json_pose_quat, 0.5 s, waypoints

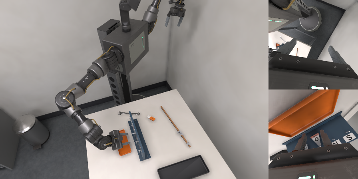R 356 -548 50, 33 65 -68, -69 66 29, 47. L 293 269 439, -19 -19 -96, 53 80 -27, 110. Base. Camera 705 -869 1029, -40 54 -74, 85 52 -8
{"right": {"position": [0.356, -0.548, 0.050], "rotation": [0.291, -0.308, 0.863, 0.274], "gripper": 0.047}, "left": {"position": [0.293, 0.269, 0.439], "rotation": [0.062, -0.289, -0.948, 0.121], "gripper": 0.110}, "base": [0.000, 0.000, 0.000]}

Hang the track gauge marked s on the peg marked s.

{"right": {"position": [0.366, -0.557, 0.074], "rotation": [0.307, -0.270, 0.863, 0.298]}, "left": {"position": [0.294, 0.269, 0.439]}}
